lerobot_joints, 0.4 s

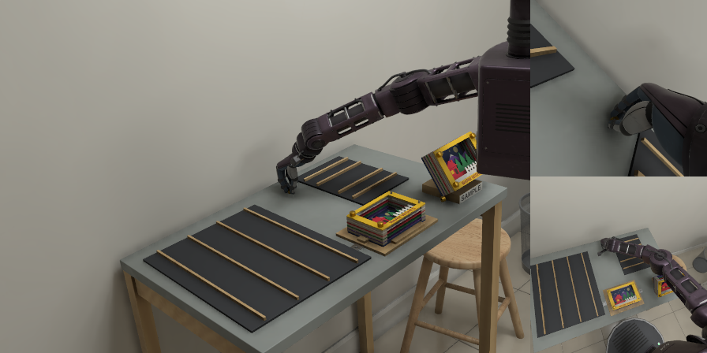R joints 71 19 -97 42 54 -41 57, 682 -166 13, 0 0 -100, 98 -20 0, 5, tips 13 30 105, 18 48 106, 3 48 106, -11 41 102, -23 43 92. Torso joints 685. Base. Camera -205 1254 834, 51 -75 -42, -85 -51 -11
{"j1.pos": 70.6, "j2.pos": 18.9, "j3.pos": -97.5, "j4.pos": 42.4, "j5.pos": 53.9, "j6.pos": -40.8, "j7.pos": 57.2, "grip.pos": 6, "thumb_x.pos": 13.5, "thumb_y.pos": 30.4, "thumb_z.pos": 105.1, "index_x.pos": 17.9, "index_y.pos": 47.7, "index_z.pos": 105.7, "middle_x.pos": 2.8, "middle_y.pos": 48.4, "middle_z.pos": 106.0, "ring_x.pos": -10.6, "ring_y.pos": 41.1, "ring_z.pos": 102.5, "little_x.pos": -23.1, "little_y.pos": 43.2, "little_z.pos": 91.9, "t1.pos": 685.3, "forward.pos": 0.0, "left.pos": 0.0, "turn_left.pos": 0.0}

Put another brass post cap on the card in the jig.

{"j1.pos": 70.7, "j2.pos": 19.8, "j3.pos": -97.6, "j4.pos": 44.0, "j5.pos": 53.5, "j6.pos": -40.9, "j7.pos": 57.6, "grip.pos": 0, "thumb_x.pos": 13.6, "thumb_y.pos": 43.9, "thumb_z.pos": 100.0, "index_x.pos": 16.9, "index_y.pos": 40.0, "index_z.pos": 102.5, "middle_x.pos": 3.5, "middle_y.pos": 42.1, "middle_z.pos": 103.8, "ring_x.pos": -10.6, "ring_y.pos": 40.9, "ring_z.pos": 102.5, "little_x.pos": -23.1, "little_y.pos": 43.2, "little_z.pos": 91.2, "t1.pos": 685.2, "forward.pos": 0.0, "left.pos": -0.2, "turn_left.pos": 0.0}
